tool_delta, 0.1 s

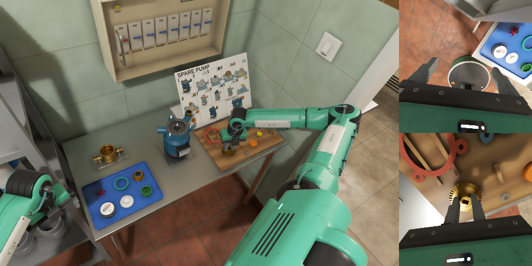R 229 953 703, -1 100 1, 98 0 20, 23. L -352 791 286, 0 100 0, 63 0 78, 110. Base. Camera 996, 7 77 63, 100 -9 0

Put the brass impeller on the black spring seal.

R503481464500500491477 L500500500 B500500500
